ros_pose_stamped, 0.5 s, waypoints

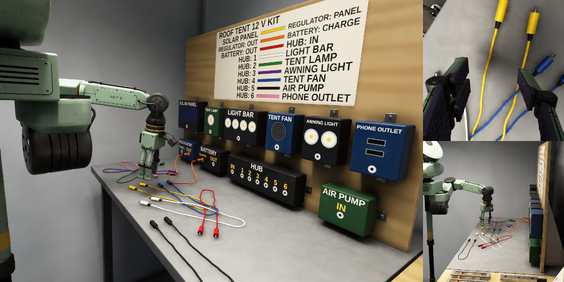R 520 217 81, -7 10 -99, 78 62 0, 54. Base. Camera 178 -621 350, 58 80 -16, 81 -58 5
pose: {position: {x: 0.5196, y: 0.2171, z: 0.0811}, orientation: {x: -0.435, y: -0.898, z: -0.029, w: 0.055}}
gripper: {position: 0.0544}
base: {forward: 0.0000, left: 0.0000, turn_left: 0.000}

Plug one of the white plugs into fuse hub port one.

pose: {position: {x: 0.5193, y: 0.2179, z: 0.0804}, orientation: {x: -0.435, y: -0.899, z: -0.028, w: 0.055}}
base: {forward: 0.0006, left: -0.0661, turn_left: 0.002}
